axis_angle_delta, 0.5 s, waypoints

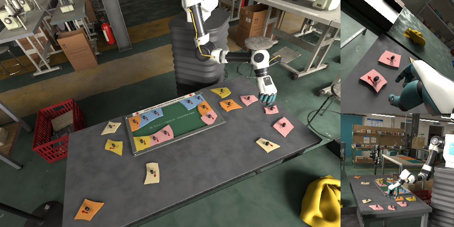R 487 -358 69, -1 -1 -100, 68 -73 0, 19, tips 15 23 124, 15 71 125, 6 44 74, -9 41 66, -21 39 60. Base. Camera 465 -1136 737, -42 55 -72, 86 49 -13

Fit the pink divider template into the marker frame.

position: 4.7 1.8 -2.6; rotation: 0.05 -0.05 1.00 7.1; gripper: 1.9; thumb: 0.0 0.0 0.0; index: 0.0 0.0 0.0; middle: 0.0 0.0 0.0; ring: 0.0 0.0 0.0; little: 0.1 0.0 -0.1
base: 0.0 0.0 0.0
